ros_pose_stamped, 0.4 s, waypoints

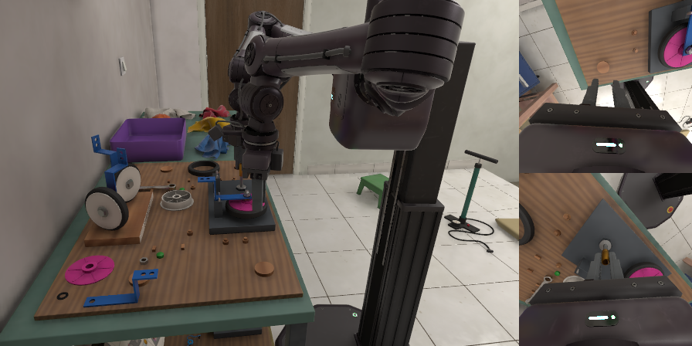R 387 -98 114, 0 0 -100, -82 57 0, 14. L 335 262 184, 0 0 -100, -18 -98 0, 26. Base. Camera 343 912 531, -1 -92 -40, -100 0 2
right_pose: {position: {x: 0.3866, y: -0.0978, z: 0.1140}, orientation: {x: 0.463, y: -0.886, z: -0.002, w: 0.000}}
right_gripper: {position: 0.0137}
left_pose: {position: {x: 0.3346, y: 0.2620, z: 0.1843}, orientation: {x: -0.996, y: 0.088, z: 0.002, w: 0.000}}
left_gripper: {position: 0.0260}
base: {forward: 0.0000, left: 0.0000, turn_left: 0.000}

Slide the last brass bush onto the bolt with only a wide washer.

right_pose: {position: {x: 0.3873, y: -0.0977, z: 0.0789}, orientation: {x: 0.467, y: -0.884, z: 0.000, w: -0.001}}
right_gripper: {position: 0.0257}
left_pose: {position: {x: 0.3345, y: 0.2619, z: 0.1842}, orientation: {x: -0.996, y: 0.093, z: 0.001, w: 0.001}}
base: {forward: 0.0001, left: -0.0004, turn_left: 0.000}
